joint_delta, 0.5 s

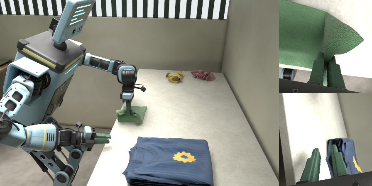R joints 95 85 -114 134 -60 -33 42, 435 -275 852, 85 46 -26, 30 0 95, 20. L joints 102 9 -74 88 73 -96 75, 500 -36 878, 2 -12 -99, 0 -99 12, 8. Torso joints 383. Base. Camera 710 -1223 1540, -11 90 -41, 99 13 0

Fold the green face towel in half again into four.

R500500500500500500501500 L486540526535514519485496 B500500500
